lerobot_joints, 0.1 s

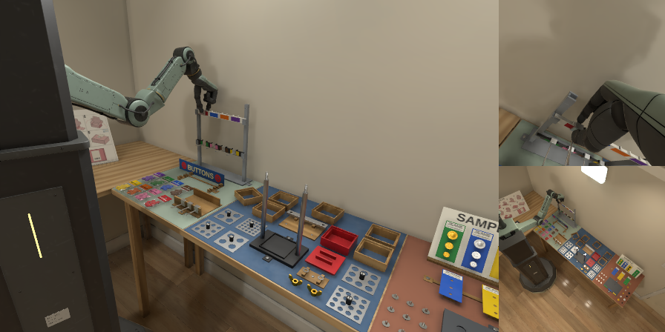R joints 69 56 75 -8 -96 11, 343 -713 317, 0 2 -100, 12 -99 -2, 7, tips 19 37 149, 21 72 151, 8 54 77, -13 51 68. Torso joints 598. Base. Camera -827 -32 552, 72 -60 -36, -63 -78 4
{"j1.pos": 69.1, "j2.pos": 55.8, "j3.pos": 75.3, "j4.pos": -8.1, "j5.pos": -95.9, "j6.pos": 10.6, "grip.pos": 6, "thumb_x.pos": 19.3, "thumb_y.pos": 36.6, "thumb_z.pos": 148.7, "index_x.pos": 21.2, "index_y.pos": 72.4, "index_z.pos": 150.5, "middle_x.pos": 8.2, "middle_y.pos": 53.8, "middle_z.pos": 77.2, "ring_x.pos": -13.4, "ring_y.pos": 50.5, "ring_z.pos": 68.5, "t1.pos": 597.6, "forward.pos": 0.0, "left.pos": 0.0, "turn_left.pos": 0.0}

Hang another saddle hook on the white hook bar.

{"j1.pos": 69.1, "j2.pos": 55.8, "j3.pos": 75.3, "j4.pos": -8.1, "j5.pos": -95.9, "j6.pos": 10.6, "grip.pos": 11, "thumb_x.pos": 19.4, "thumb_y.pos": 33.6, "thumb_z.pos": 148.7, "index_x.pos": 20.6, "index_y.pos": 76.4, "index_z.pos": 150.5, "middle_x.pos": 8.1, "middle_y.pos": 53.4, "middle_z.pos": 82.5, "ring_x.pos": -13.4, "ring_y.pos": 49.4, "ring_z.pos": 75.4, "t1.pos": 597.6, "forward.pos": 0.0, "left.pos": 0.0, "turn_left.pos": 0.0}
